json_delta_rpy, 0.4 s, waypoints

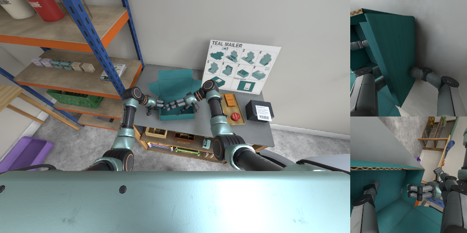R 517 3 76, -19 80 -57, -30 50 81, 126, tips 0 -72 146, 12 74 146, -12 74 147. L 566 99 22, 23 -49 -84, 5 87 -49, 9, tips 0 11 127, 12 -15 131, -12 -15 131. Base. Head 0 60. Camera 116 1 688, 50 0 -87, 0 -100 0

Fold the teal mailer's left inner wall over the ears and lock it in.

{"right": {"position": {"x": -1.7, "y": 0.1, "z": -13.9}, "rotation": {"roll": 1.5, "pitch": 0.5, "yaw": 0.4}, "thumb": {"thumb_x": 0.0, "thumb_y": -27.9, "thumb_z": -16.1}, "index": {"index_x": 0.0, "index_y": -0.5, "index_z": 0.5}, "middle": {"middle_x": 0.0, "middle_y": -0.2, "middle_z": 0.1}}, "left": {"position": {"x": 0.4, "y": -3.7, "z": 12.2}, "rotation": {"roll": -1.4, "pitch": -18.3, "yaw": 0.0}, "grip": 0.00, "thumb": {"thumb_x": 0.0, "thumb_y": -9.5, "thumb_z": -5.6}, "index": {"index_x": 0.0, "index_y": 6.9, "index_z": -5.0}, "middle": {"middle_x": 0.0, "middle_y": 8.3, "middle_z": -5.8}}, "base": {"forward": 0.0, "left": -0.1, "turn_left": 0.0}}
